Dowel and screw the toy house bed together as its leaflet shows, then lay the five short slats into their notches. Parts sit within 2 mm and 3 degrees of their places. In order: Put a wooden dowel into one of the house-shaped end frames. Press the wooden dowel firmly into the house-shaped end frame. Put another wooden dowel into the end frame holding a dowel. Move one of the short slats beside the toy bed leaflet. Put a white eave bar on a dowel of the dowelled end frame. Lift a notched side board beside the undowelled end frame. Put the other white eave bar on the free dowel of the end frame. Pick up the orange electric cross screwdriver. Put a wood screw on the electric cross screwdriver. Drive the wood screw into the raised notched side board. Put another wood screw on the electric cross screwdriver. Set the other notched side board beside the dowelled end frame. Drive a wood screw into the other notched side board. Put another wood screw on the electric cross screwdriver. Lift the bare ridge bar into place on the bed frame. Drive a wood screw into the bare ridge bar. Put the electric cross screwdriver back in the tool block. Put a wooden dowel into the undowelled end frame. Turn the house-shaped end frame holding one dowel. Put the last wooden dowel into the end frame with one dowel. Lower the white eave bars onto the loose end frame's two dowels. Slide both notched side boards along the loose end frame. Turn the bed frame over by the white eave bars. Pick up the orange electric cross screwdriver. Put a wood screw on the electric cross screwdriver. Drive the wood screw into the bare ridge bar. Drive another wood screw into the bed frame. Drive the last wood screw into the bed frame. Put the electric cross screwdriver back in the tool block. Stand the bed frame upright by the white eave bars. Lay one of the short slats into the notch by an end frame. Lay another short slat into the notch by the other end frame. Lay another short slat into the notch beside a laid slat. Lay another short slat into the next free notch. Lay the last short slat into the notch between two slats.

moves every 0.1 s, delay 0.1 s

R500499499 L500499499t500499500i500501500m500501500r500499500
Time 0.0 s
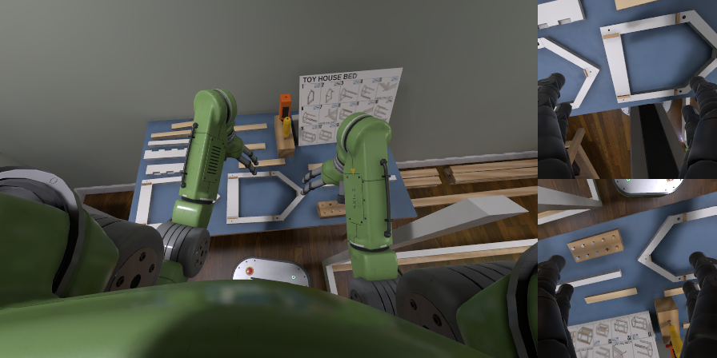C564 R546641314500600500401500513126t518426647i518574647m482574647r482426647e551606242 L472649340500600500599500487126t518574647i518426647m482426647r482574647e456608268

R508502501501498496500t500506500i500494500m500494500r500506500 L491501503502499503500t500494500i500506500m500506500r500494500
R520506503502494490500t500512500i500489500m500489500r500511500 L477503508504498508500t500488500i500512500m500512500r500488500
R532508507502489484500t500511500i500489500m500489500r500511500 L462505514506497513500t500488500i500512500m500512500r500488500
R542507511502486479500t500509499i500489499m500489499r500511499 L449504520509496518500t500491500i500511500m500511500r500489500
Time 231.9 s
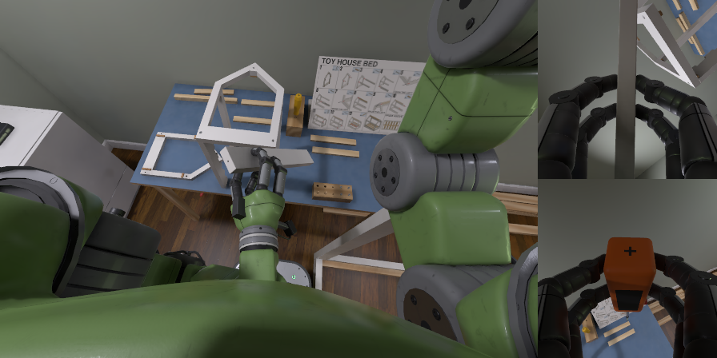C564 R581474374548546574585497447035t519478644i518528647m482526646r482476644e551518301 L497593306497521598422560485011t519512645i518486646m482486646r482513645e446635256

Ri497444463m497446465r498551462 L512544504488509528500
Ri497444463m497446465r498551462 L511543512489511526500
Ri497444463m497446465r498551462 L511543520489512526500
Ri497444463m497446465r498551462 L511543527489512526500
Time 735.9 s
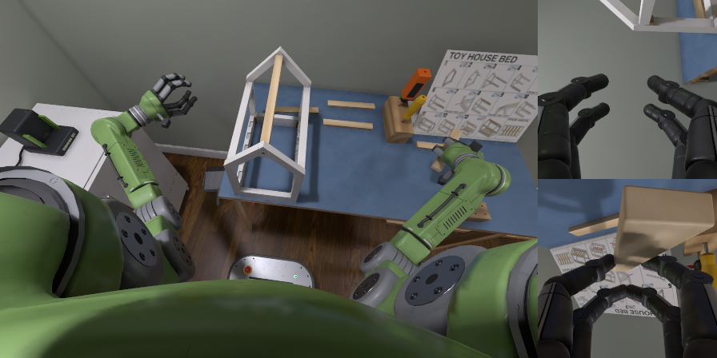C564 R650643352538554575412497547023t518482646i518521646m482504642r482494642e571631258 L436619392574500567500600500040t518528646i518472646m482472647r482528647e433624286

R447498486502468501500m500468476r500533476e492503487
R445501486502468501500e492503490
R444502485501468501500e495502493
R443504485501467501500
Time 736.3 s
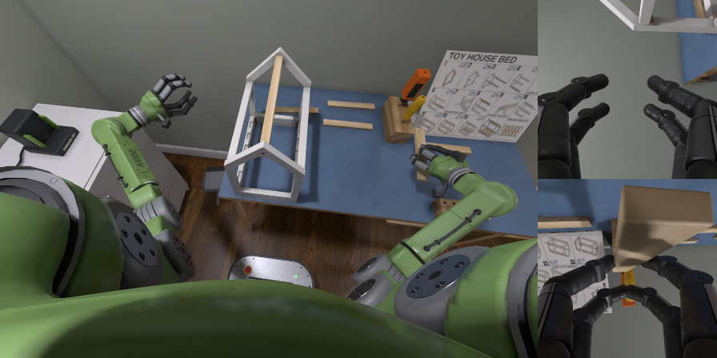C564 R626643346500553585400497502023t518482646i518521646m482504642r482494642e566633252 L436619392574500567500600500040t518528646i518472646m482472647r482528647e433624286

R443506486501467501500
R443508487501468501500
R444509487501468501500
R445511488501467502500
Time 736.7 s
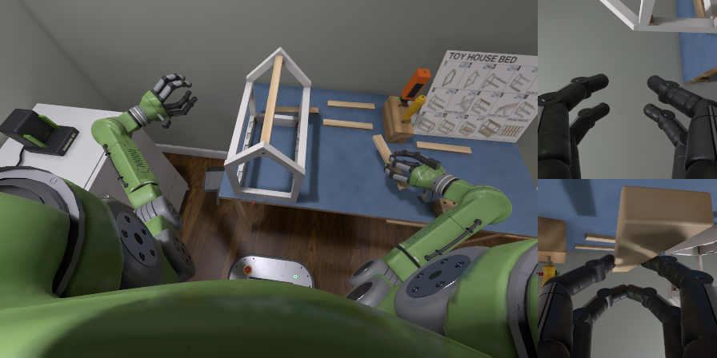C564 R600645341462551577410497457023t518482646i518521646m482504642r482494642e563633250 L436619392574500567500600500040t518528646i518472646m482472647r482528647e433624286

R447511490501467502500
R450512491500467501500
R454512492500468500500
R458512494501468501500
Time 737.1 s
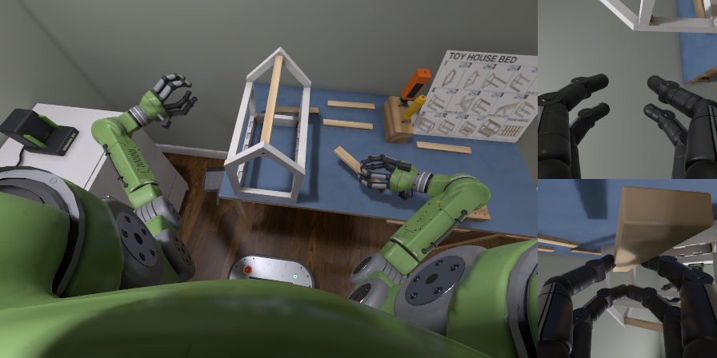C564 R577650336431550552439498421023t518482646i518521646m482504642r482494642e564632252 L436619392574500567500600500040t518528646i518472646m482472647r482528647e433624286

R465511496501471501500
R475509498500476500500
R482506499500481500500
R484505500500482500500
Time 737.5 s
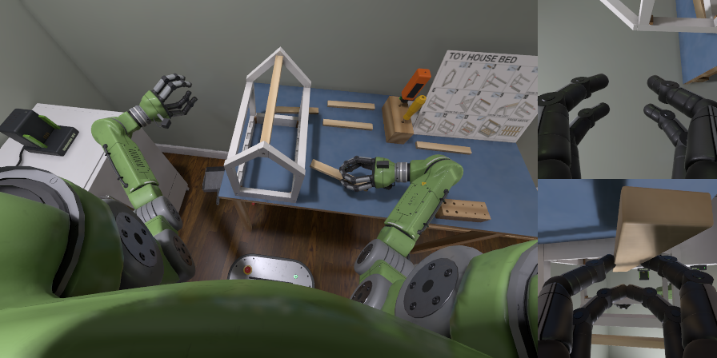C564 R563654334416549522474499403023t518482646i518521646m482504642r482494642e567630259 L436619392574500567500600499040t518528646i518472646m482472647r482528647e433624286

R477505502500481500500t501533481i499454472m500471478r500531478
R468503504501480500500t501527487i499461480m500477486r500524486
R456501505501486500500t501530484i499457476m500474482r500527482e490482513 Le500501501
R446500506t500534481i499453471m500469477r500532477e481497499
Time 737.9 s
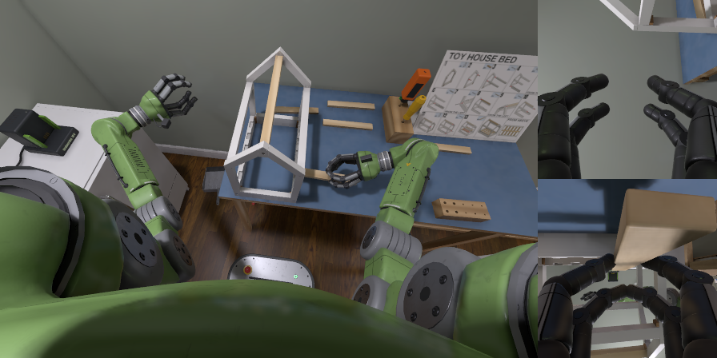C564 R548656335413549497503500400024t519482646i518521646m482504642r482494642e567619269 L436619392574500567500600499040t518528646i518472646m482472647r482528647e433624285

R441499506t500535479i499451468m500468475r500534474e478511491 Le500501501
R440499506i499451469r500533475
R445499506i499452469
R451500506i499451468
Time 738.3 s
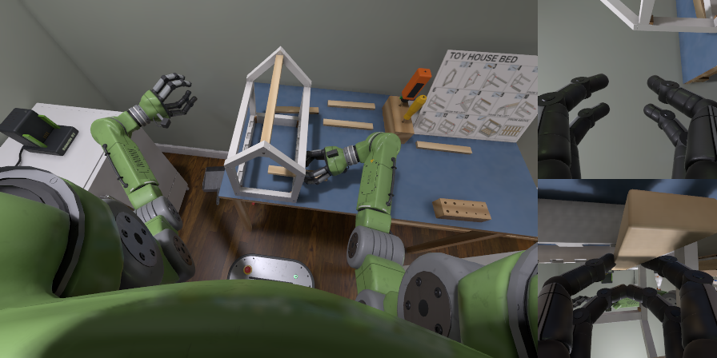C564 R523656339413549496504499400023t519482646i518521646m482504642r482494642e558622267 L436619392574500567500600500040t518528646i518472646m482472647r482528647e433624286

R459499505t499535479i500450467m500467474r500534474
R467499503
R476499496
R482499488
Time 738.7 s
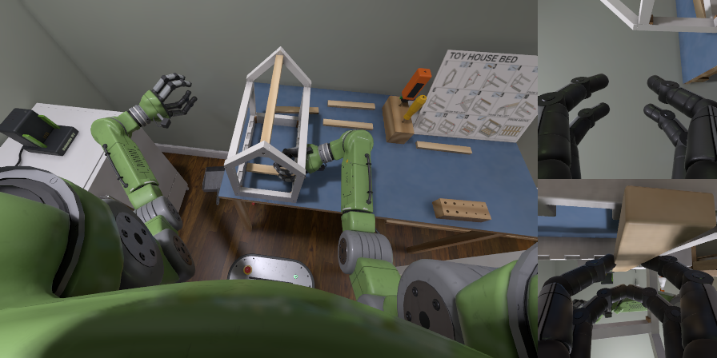C564 R508656340413549496504499400023t518482646i518521646m482504642r482494642e554624265 L436619392574500567500600499040t518528646i518472646m482472647r482528647e433624285

R487499487t501534480i500452469m500468476r500533475
R491499490t501529485i500458477m500475483r500526483
R495499494t500523490i499466484m500482490r500519489
Rt500518493i499473489m500489494r500512494
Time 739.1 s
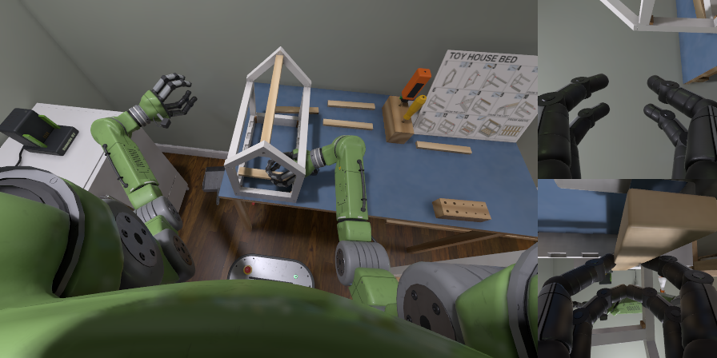C564 R503656336413549497503500400024t519482646i518521646m482504642r482494642e553626261 L436619392574500567500600500040t518528646i518472646m482472647r482528647e433624286

hold
hold
hold
Ri500474490m500488494r500512494
hold
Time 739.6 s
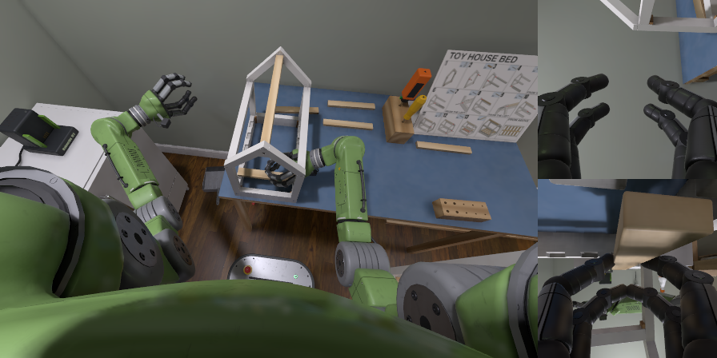C564 R503656336413549497503500400024t519481647i518521646m482505642r482494643e553626261 L436619392574500567500600500040t518528646i518472646m482472647r482528647e433624286

R502499498
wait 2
Rt500518492i500475490m500489494r500511494
hold
R499500499
R497500499
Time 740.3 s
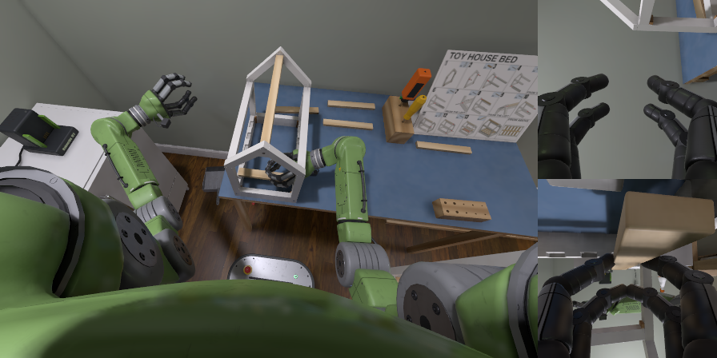C564 R503656336413549497503500400025t519481647i518521646m482505642r482493643e553626260 L436619392574500567500600500040t518528646i518472646m482472647r482528647e433624286

R497501499
R499505499t500519492i500474489m500488494r500513493
R500508498
R500508499
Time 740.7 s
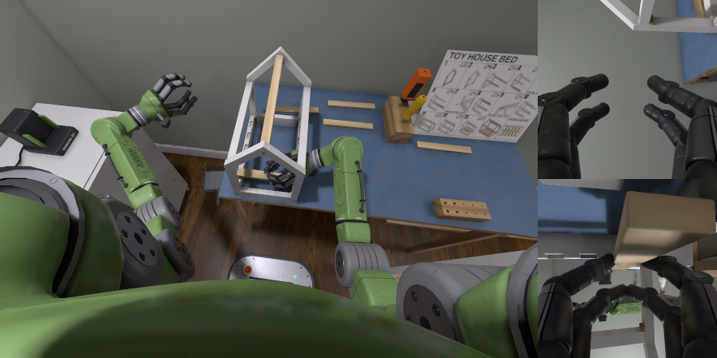C564 R502657336413549497503500400025t519481647i518521646m482504642r482494643e553626260 L436619392574500567500600500040t518528646i518472646m482472647r482528647e433624286

R501505499
R503503499
R504502499
hold
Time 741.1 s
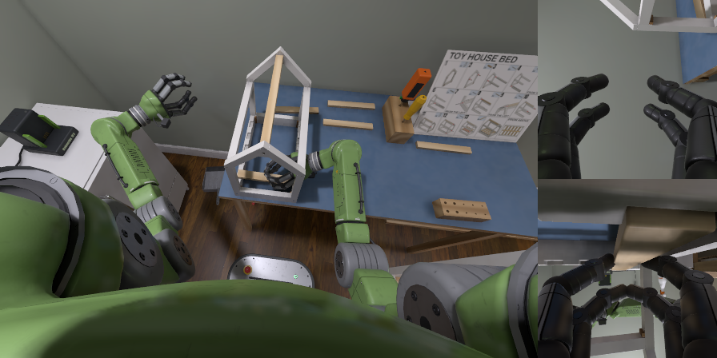C564 R502659335413549497503500400024t519481647i518521646m482504642r482494643e553627260 L436619392574500567500600500040t518528646i518472646m482472647r482528647e433624286

R501501499
R500501499
R500501499
hold
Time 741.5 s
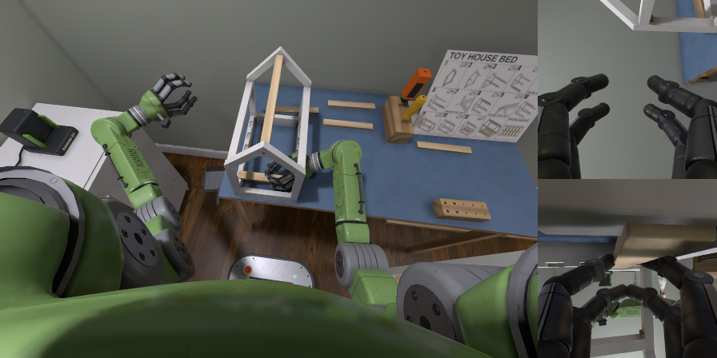C564 R503660335413549497503500400024t519481647i518521646m482504642r482494643e553627260 L436619392574500567500600500040t518528646i518472646m482472647r482528647e433624286

hold
Rt500511496i500485495m500493497r500507497
Rt500501500i500498500m500499500r500501500
Rt500499500i500501500m500501500r500499500
Rt500498500i500501500m500502500r500499500
Rt500498500i500501500r500498500
Rt500498500i500502500m500502500r500498500
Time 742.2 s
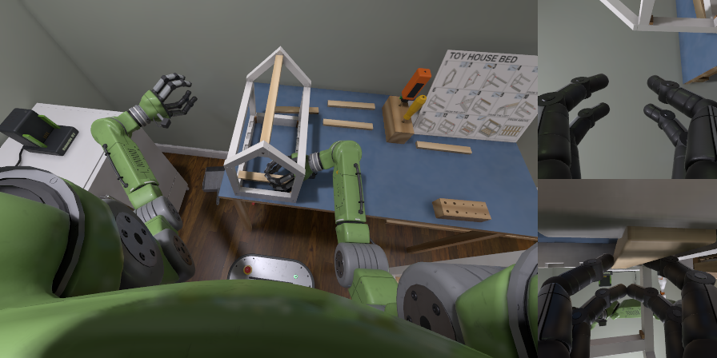C564 R503661335413549497503500400029t519478647i518524647m482507643r482492643e553627260 L436619392574500567500600500040t518528646i518472646m482472647r482528647e433624286

Rt500495500i500505500m500512502r500489502
Rt500496500m500515503r500487503
Rt500498500i500502500m500514503r500488503
Ri500498500m500509502r500492502
